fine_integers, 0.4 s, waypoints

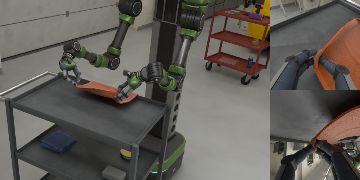R 674 -134 920, 28 79 -55, -94 34 1, 0, tips 0 -8 145, 12 2 147, -12 4 148. L 650 127 920, 56 -43 -71, -60 -80 1, 0, tips 0 8 146, 12 -4 148, -12 -3 147. Camera 1776 926 1637, -76 -47 -44, -56 82 8
67360,-13397,92031,-12889,18342,7012,0,0,-771,14538,1152,222,14679,-1152,435,14759,65016,12727,92036,25531,-8541,10538,0,0,841,14566,1151,-417,14750,-1152,-292,14708

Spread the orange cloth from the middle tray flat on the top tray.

77341,-12677,90032,-12464,19250,6253,0,0,1809,12983,1151,-1824,13529,-1152,-1802,13506,75093,13686,90173,26435,-8899,8968,0,0,-1788,13053,1152,1802,13517,-1151,1767,13584
